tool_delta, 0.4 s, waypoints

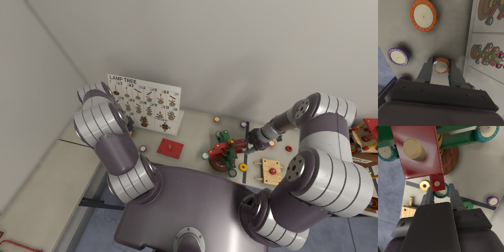R 292 752 305, -33 94 -7, -22 0 98, 39. L -360 847 443, 0 100 -1, 48 0 88, 39. Base. Camera 863, 0 86 50, 100 0 0

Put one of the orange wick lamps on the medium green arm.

R500502501500500500523 L500500500500500500492
